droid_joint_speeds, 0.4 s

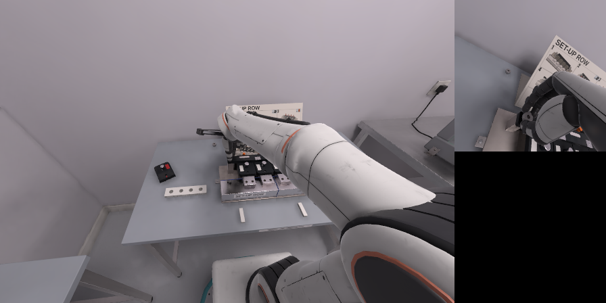R joints -13 -11 123 -37 43 32, 552 78 956, 1 1 -100, 97 -23 0, 15, tips 21 49 176, 34 84 177, 8 85 178, -14 61 80, -31 59 72. Torso joints 383. Base. Head -6 42. Camera 24 148 1457, 74 -8 -67, -10 -99 0

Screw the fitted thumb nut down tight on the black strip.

[-0.34, 0.34, -0.34, -0.86, 1.12, 1.35, 1.00, 0.000, 0.000, 0.000, 0.000, 0.000, 0.000, 0.000, 0.000, 0.000, 0.000, 0.000, 0.000, 0.000, 0.000, 0.000, 0.000, 0.000, 0.000, 0.000, 0.00, 0.00]
